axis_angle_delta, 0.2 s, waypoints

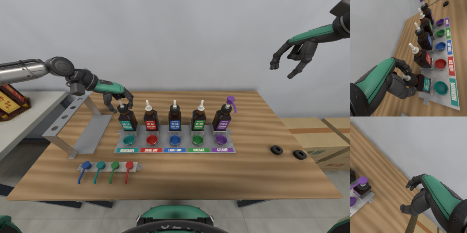R 518 -373 334, 0 0 -100, 98 21 0, 52, tips 15 13 124, 24 80 126, 6 80 126, -10 40 66, -21 39 59. L 492 225 180, -1 0 -100, -58 81 1, 45, tips 15 -17 124, 24 -77 126, 6 -77 125, -10 -41 65, -21 -39 59. Base. Head 0 41. Camera 127 0 519, 68 0 -73, 0 -100 0

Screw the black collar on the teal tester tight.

right position: 0.0 0.0 0.0; gripper: 5.2; thumb: 0.0 0.0 0.0; middle: 0.0 0.0 0.0; ring: 0.0 0.0 0.0; little: 0.0 0.0 0.0
left position: 0.1 -0.1 0.1; rotation: 0.01 -0.02 1.00 21.2; gripper: 4.6; thumb: 0.0 0.0 0.0; index: 0.0 0.0 0.0; middle: 0.0 0.0 0.0; ring: 0.0 0.0 0.0; little: 0.0 0.0 -0.1
